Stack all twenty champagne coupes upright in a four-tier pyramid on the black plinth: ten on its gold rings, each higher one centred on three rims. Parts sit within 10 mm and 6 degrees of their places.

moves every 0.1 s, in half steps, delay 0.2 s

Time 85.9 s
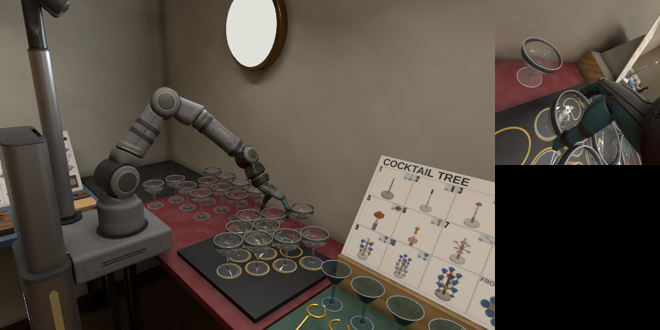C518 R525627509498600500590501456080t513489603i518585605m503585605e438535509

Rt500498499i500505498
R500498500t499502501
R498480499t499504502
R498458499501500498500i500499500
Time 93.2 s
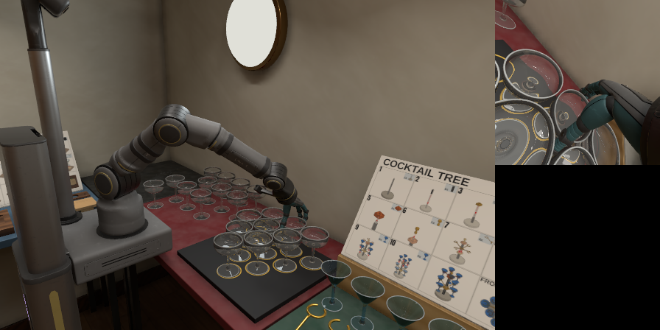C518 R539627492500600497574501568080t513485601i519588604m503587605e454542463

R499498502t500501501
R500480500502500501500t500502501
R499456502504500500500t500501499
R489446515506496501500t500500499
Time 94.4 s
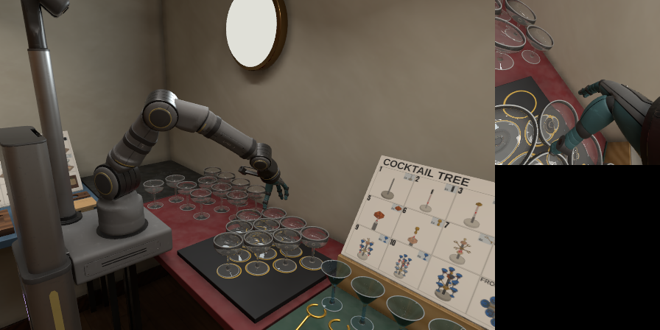C518 R522616516500600500558500582080t514483600i517592603m504596602e445532468

R420506609501468503500
R420510609502468501500
R422514610500468500500
R424518606500472500500
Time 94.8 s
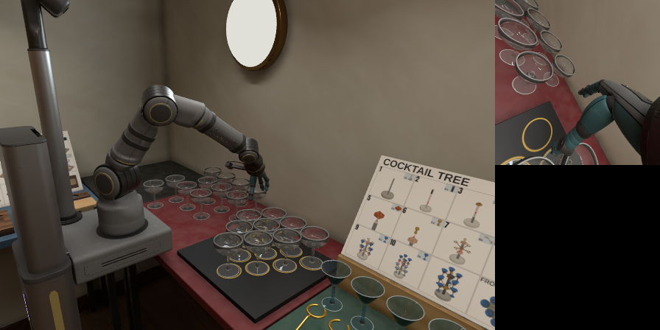C518 R508617534500600500541500591080t513484600i517592603m504596602e443530473

R427522601500476500500
R438520584
R453518563
R471512539502498501500
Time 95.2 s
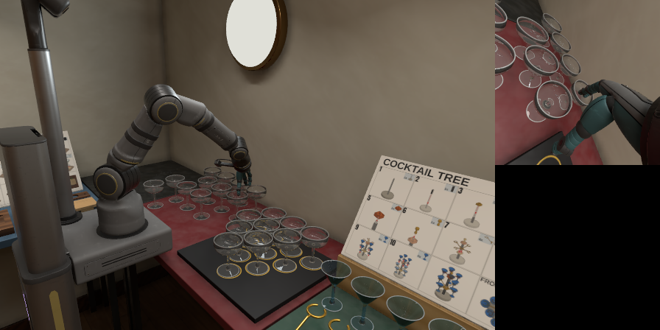C518 R495620552500600500527500596080t512484600i517592603m504596602e445531479

hold
hold
hold
hold
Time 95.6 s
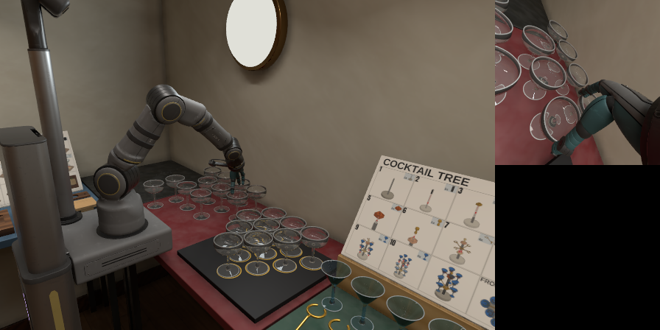C518 R492622557500600500527500596080t512484600i517592603m504596602e445531482

R501520498
R501540498t500502501i500500499m500497501
R501552498i500498500m500498500
R502546501t500501501i500495502m500497501
R500528500t500505503i501494501m500493502
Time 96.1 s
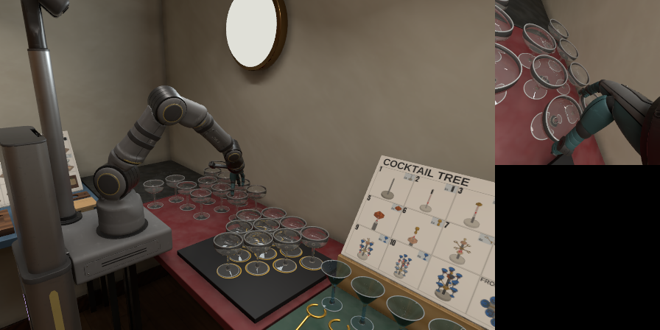C518 R492626556500600500527500596080t512485600i517591603m504595603e448533481

Rt500510504i501495501m500489503
Rt500511503i501500500m500489502
Rt500506502i500502500
Rt501497499m500495500
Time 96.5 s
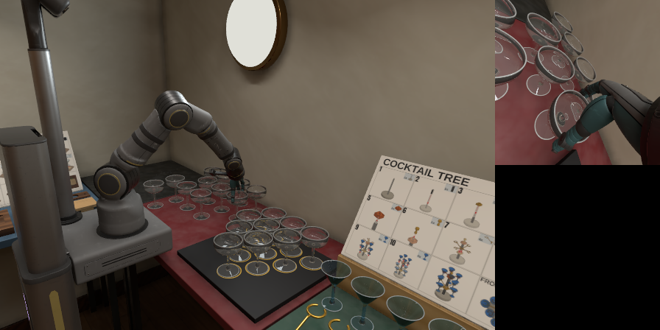C518 R492631556500600501527500596080t512490603i518585605m504586605e450535482

R502500501t501508502i499486503
Rt501524503i499477503m500493500
Rt501537502i499472502m500490500
R501498498i499477501m500490500
R501496498t501540501i499475499m500486499
R502490501t500537502
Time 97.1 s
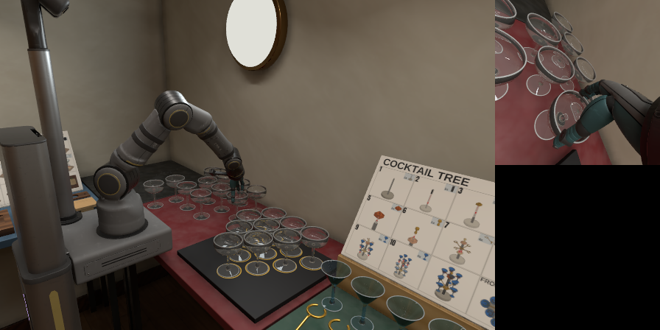C518 R492631556500600501527499596077t513492604i518582606m504582605e450535482

R500480500i499477499
R501464498t501535502i499479500m500487499
R504454493t501534502i499480500
R516452479500508500500t501532503i499481501m501488500
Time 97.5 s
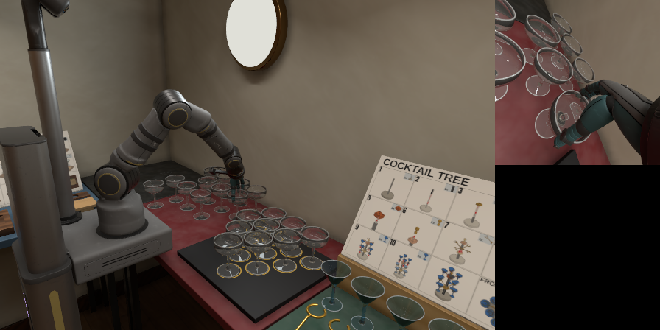C518 R492628556500600500527500596076t512492604i518580605m503582605e448534481

R527460465500518500500t501531503
R533472454499532502500t501537501i499477500m501486499
R532482456499540502500t501539501i499475500
R529486461500546500500
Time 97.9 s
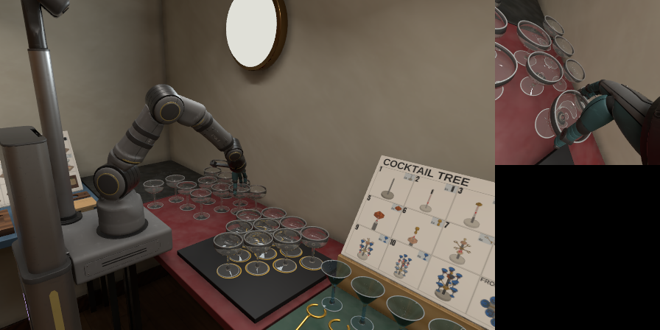C518 R495621551500600500535500594077t512492604i518582605m504582605e443530480

R527488465500548500500m500485499
R525490464500548500500
R525492464498548499500
R525492464498548499500
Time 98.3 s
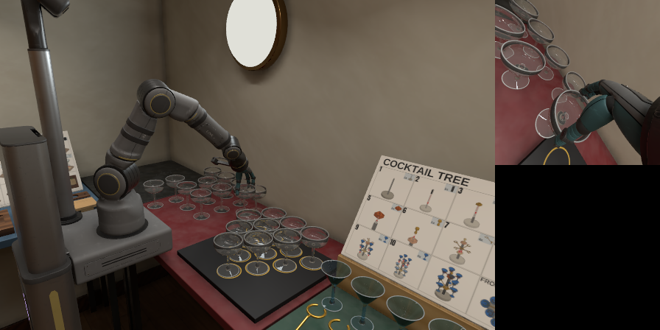C518 R500619545499600501560500580076t512493604i519582605m503582605e437526482

R527490465498548499500
R527490465500548500500
R527492460500548500500
R531498453500542500500
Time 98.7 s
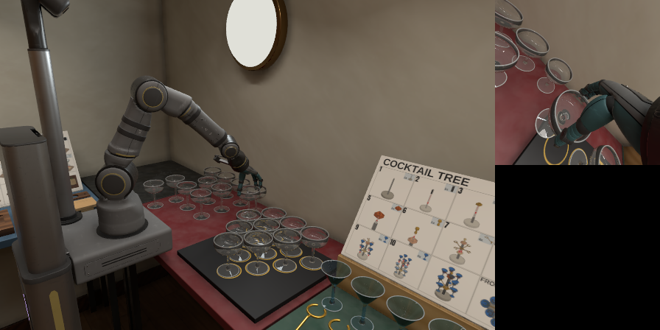C518 R504618539500600500580500560076t512493604i519582605m503582605e431524488

R531506449500534500500
R526520450498520499500
R516528461498510499500
R508524474
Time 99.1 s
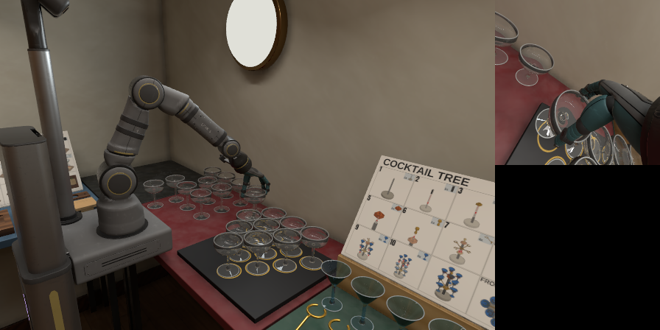C518 R509618531500600500591500542076t512493604i519582605m503582605e430524491

R504512489
hold
hold
hold
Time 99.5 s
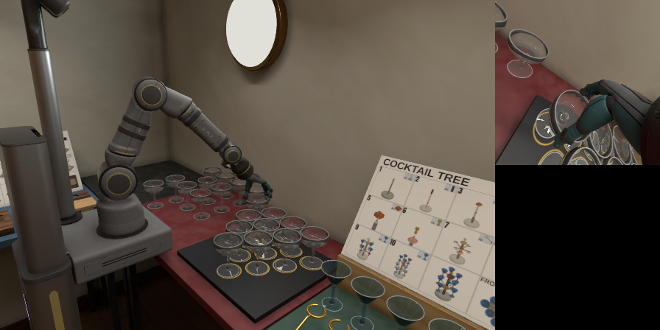C518 R510622528500600500592500540076t512493604i519582605m503582605e432525491

R503510495499500502500t502537501m501485499
R504520489497500501500
R505526487
R503522490t501528503i498481501m501488500
R501516494t500509502i499494501m500496500
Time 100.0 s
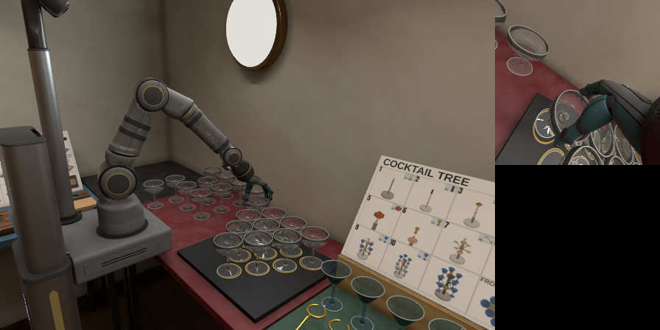C518 R511624526500600499592501540076t512493604i519582605m504582605e434526491

R499510497t500499500i500501500m500501500
Rt500500499m500502500
R500500500t500498499i500502500m500502500
Ri500502500m500502500
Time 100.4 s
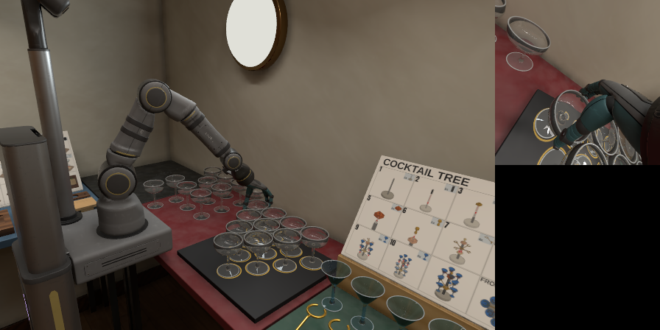C518 R511626526500600499592501540080t512489603i519584605m504584605e435526491

Rt500497498i500505500m500507500
Rt499494496i499509497m500509498
Rt500492495i499509496m500507498
Rt501496498i499504498
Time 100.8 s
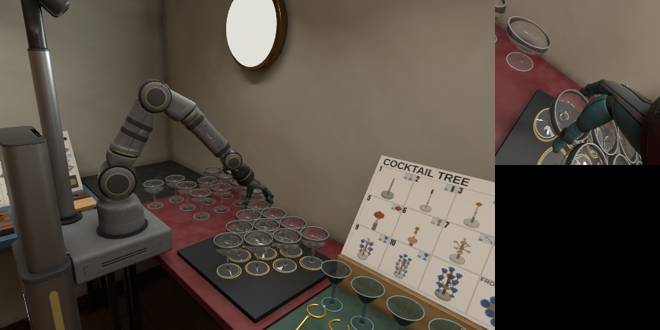C518 R511626526500600499592501540080t512486601i519589604m504590605e435526491

Rt501501501
R502482501t501504503
R503456499503500499500t500504502
R502438508i500499500
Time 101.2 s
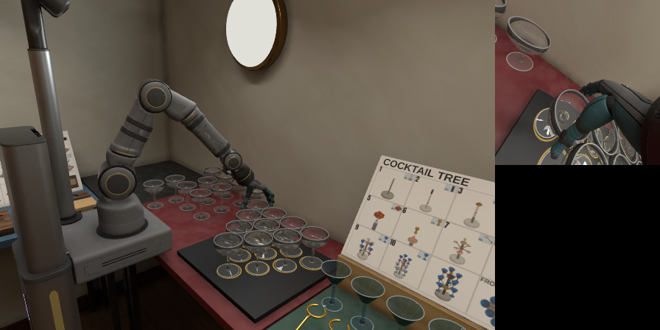C518 R511626525500600499592501540080t513483600i518594602m504593603e435526491

R502440524503502499500t500500499i500501500m500501500
R501456558t500498499i500502499m500502499
R503476592500504500500
R502492614499506502500t500498499m500502499
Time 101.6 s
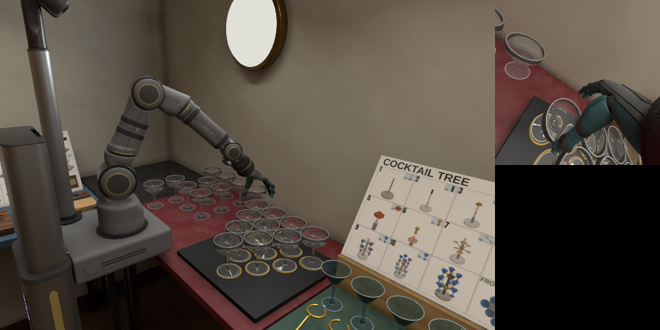C518 R511616529500600500592500540080t513486601i518594602m504594603e430524491

R503502628500508500500
R501508632500508500500
R502512634501508498500
R501514627501506498500
